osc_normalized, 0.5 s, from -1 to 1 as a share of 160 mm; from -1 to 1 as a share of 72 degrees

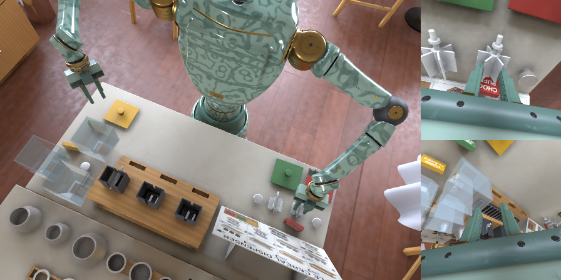R 391 -365 263, 23 35 -91, -83 56 0, 32. L 405 468 48, 25 0 -97, 0 100 0, 28. Base. Camera 790 166 1153, -42 -10 -90, -38 92 7

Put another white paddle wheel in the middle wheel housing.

[0.000, 0.000, 0.000, 0.000, 0.000, 0.000, 0.42, 0.002, 0.002, 0.382, 0.000, 0.000, 0.000, 1.00, 0.000, 0.000, 0.000]
